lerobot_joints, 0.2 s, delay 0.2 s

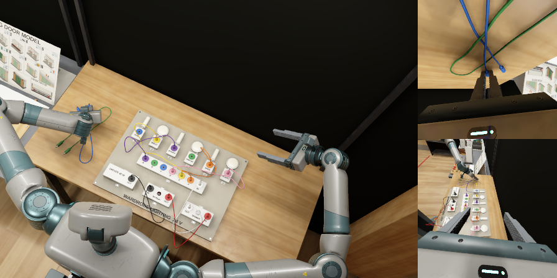R joints 101 65 -89 88 140 -71 -60, 631 -308 386, 14 80 -59, 98 -17 0, 100. L joints 83 64 -121 118 19 -71 -65, 603 473 19, 60 38 -70, -53 85 0, 10. Torso joints 763. Base. Camera -93 -246 1751, 42 9 -90, 42 -90 11
{"right_j1.pos": 101.5, "right_j2.pos": 65.2, "right_j3.pos": -88.9, "right_j4.pos": 88.2, "right_j5.pos": 139.8, "right_j6.pos": -71.3, "right_j7.pos": -59.5, "right_grip.pos": 78, "left_j1.pos": 83.4, "left_j2.pos": 63.5, "left_j3.pos": -121.5, "left_j4.pos": 117.9, "left_j5.pos": 18.9, "left_j6.pos": -71.2, "left_j7.pos": -64.8, "left_grip.pos": 8, "t1.pos": 762.6, "forward.pos": 0.0, "left.pos": 0.0, "turn_left.pos": 0.0}

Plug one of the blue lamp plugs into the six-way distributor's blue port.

{"right_j1.pos": 101.6, "right_j2.pos": 65.3, "right_j3.pos": -88.8, "right_j4.pos": 88.3, "right_j5.pos": 139.8, "right_j6.pos": -71.4, "right_j7.pos": -59.4, "right_grip.pos": 78, "left_j1.pos": 97.0, "left_j2.pos": 68.1, "left_j3.pos": -119.5, "left_j4.pos": 125.9, "left_j5.pos": 32.7, "left_j6.pos": -77.5, "left_j7.pos": -73.9, "left_grip.pos": 0, "t1.pos": 761.7, "forward.pos": 0.0, "left.pos": 0.1, "turn_left.pos": 0.0}
